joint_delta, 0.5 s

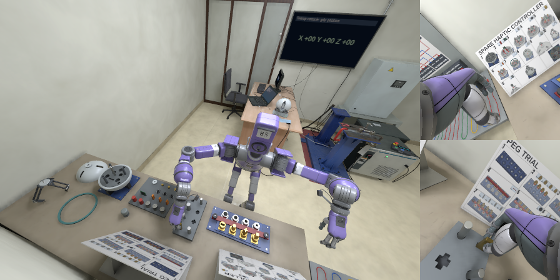R joints 135 59 -93 85 76 -61 31, 655 -334 75, 0 0 -100, 100 -2 0, 8, tips 15 35 125, 24 57 126, 6 58 125, -10 40 66. L joints 150 72 -78 100 86 -90 28, 530 354 243, 0 0 -100, -100 0 0, 50, tips 15 -14 124, 24 -80 125, 6 -79 125, -10 -40 66. Torso joints 256. Base. Camera 961 -102 1000, -75 -21 -63, -31 95 6

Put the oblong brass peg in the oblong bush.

R514498499497508489496492t502523491i498489495m499491495r500500497 L501500501500500499500501t500500500m500499500r500500500 B500500500
